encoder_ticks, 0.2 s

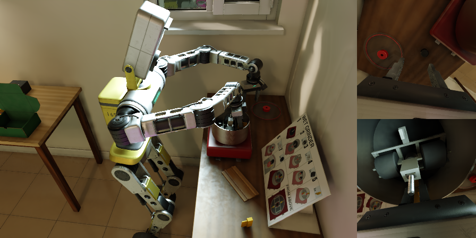R joints 99 -14 -107 64 -88 72 -107, 476 143 152, 26 3 -97, -10 100 0, 13. L joints 83 53 -82 78 -95 92 -39, 516 343 153, 1 0 -100, -90 -44 -1, 62. Torso joints 422. Base. Camera 448 -844 1012, -21 73 -65, 97 23 -6
3171,1884,834,2773,1043,2871,835,13,2992,2646,1120,2935,967,3090,1604,62,422,0,0,2048

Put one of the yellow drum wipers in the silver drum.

3171,1884,834,2773,1043,2871,836,30,2992,2646,1120,2935,967,3090,1604,62,422,0,0,2048
